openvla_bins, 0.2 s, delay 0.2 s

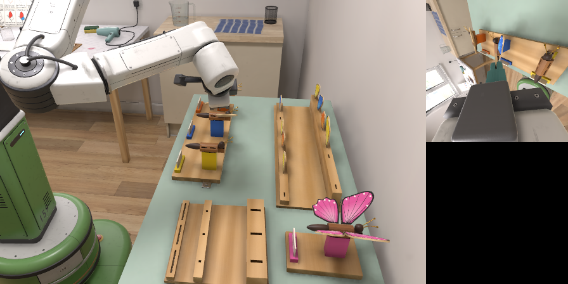R 15 -112 948, 4 19 98, 9 98 -19, 2. Base. Camera 638, -2 -83 -56

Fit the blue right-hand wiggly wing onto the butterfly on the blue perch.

121 134 150 133 134 137 0 128 128 128
